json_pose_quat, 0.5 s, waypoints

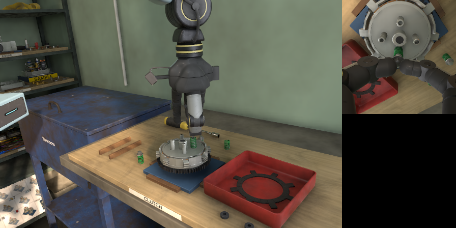R 726 4 123, 0 -1 -100, -12 99 -1, 3, tips 0 -15 158, 30 101 174, 0 11 160, -30 101 173. Camera 723 -590 371, -7 94 -32, 100 5 -7
{"arm": {"position": [0.726, 0.004, 0.123], "rotation": [0.003, 0.059, -0.998, 0.004], "gripper": 0.003, "thumb": [0.000, -0.015, 0.158], "index": [0.030, 0.101, 0.174], "middle": [0.000, 0.011, 0.160], "ring": [-0.030, 0.101, 0.173]}}

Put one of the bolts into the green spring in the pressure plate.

{"arm": {"position": [0.725, 0.005, 0.117], "gripper": 0.000, "thumb": [0.000, -0.013, 0.156], "index": [0.030, 0.100, 0.174], "middle": [0.000, 0.007, 0.158]}}
